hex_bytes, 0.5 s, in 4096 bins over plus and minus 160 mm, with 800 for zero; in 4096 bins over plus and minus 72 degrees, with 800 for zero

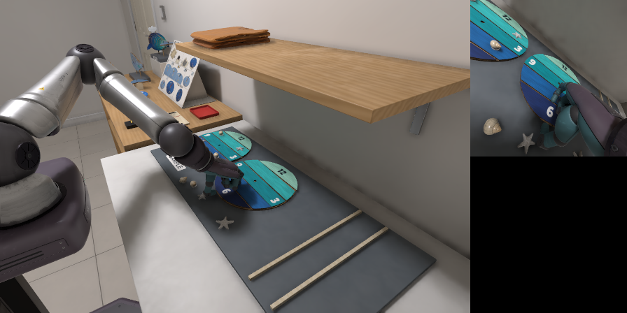R -51 480 602, 0 100 0, 88 0 47, 32, tips 16 15 107, 16 78 108, 6 45 64, -11 43 57, -22 42 52. Base. Camera 492, -2 52 86, 100 4 0

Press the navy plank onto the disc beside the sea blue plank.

7FE8087EA800800800A858008008007FA80E8028007FA83F8037F28348057E6823800800800
